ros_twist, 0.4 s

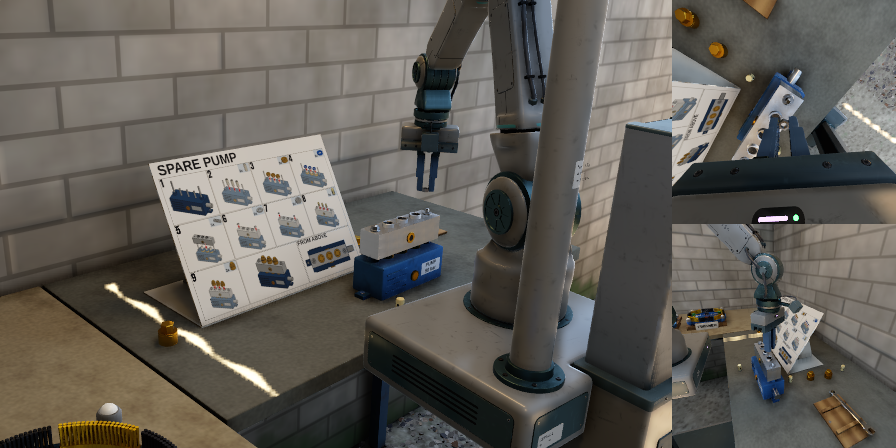R 424 -153 199, -1 0 -100, -70 -72 0, 12. Base. Camera -537 844 587, 74 -59 -33, -61 -79 4

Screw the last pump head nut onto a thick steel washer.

twist: {linear: {x: 0.006, y: -0.027, z: -0.043}, angular: {x: 0.00, y: 0.00, z: 0.02}}
gripper: {position: 0.007}
cmd_vel: {linear: {x: 0.000, y: 0.000}, angular: {z: 0.000}}
